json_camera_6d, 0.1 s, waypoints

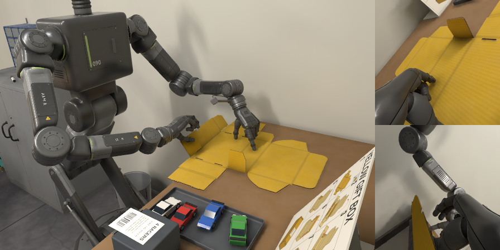R 23 31 1181, 71 37 59, 24 -93 30, 39, tips 13 20 124, 24 74 125, 6 75 126, -10 40 67, -21 39 60. L 228 68 1211, 5 91 41, -49 -34 81, 68, tips 16 9 123, 16 -105 124, 6 -43 75, -10 -40 66, -21 -39 60. Base. Camera 1390, -5 -91 -41
{"right": {"position": [0.023, 0.031, 1.181], "rotation": [-0.659, 0.070, 0.749, 0.238, -0.925, 0.295], "gripper": 0.039, "thumb": [0.013, 0.020, 0.124], "index": [0.024, 0.074, 0.125], "middle": [0.006, 0.075, 0.126], "ring": [-0.010, 0.040, 0.067], "little": [-0.021, 0.039, 0.060]}, "left": {"position": [0.228, 0.068, 1.211], "rotation": [-0.871, 0.245, -0.425, -0.488, -0.337, 0.805], "gripper": 0.068, "thumb": [0.016, 0.009, 0.123], "index": [0.016, -0.105, 0.124], "middle": [0.006, -0.043, 0.075], "ring": [-0.010, -0.040, 0.066], "little": [-0.021, -0.039, 0.060]}, "base": [0.000, 0.000, 0.000]}

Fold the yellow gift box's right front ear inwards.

{"right": {"position": [0.021, 0.031, 1.185], "rotation": [-0.657, 0.071, 0.750, 0.237, -0.926, 0.295], "gripper": 0.038, "thumb": [0.014, 0.021, 0.124], "index": [0.024, 0.074, 0.125], "middle": [0.006, 0.075, 0.126], "ring": [-0.010, 0.040, 0.066], "little": [-0.021, 0.039, 0.059]}, "left": {"position": [0.225, 0.076, 1.217], "rotation": [-0.870, 0.242, -0.429, -0.490, -0.324, 0.809], "gripper": 0.068, "thumb": [0.019, 0.009, 0.123], "index": [0.016, -0.105, 0.124], "middle": [0.006, -0.044, 0.075], "ring": [-0.010, -0.040, 0.066], "little": [-0.021, -0.039, 0.061]}, "base": [0.000, 0.000, 0.000]}
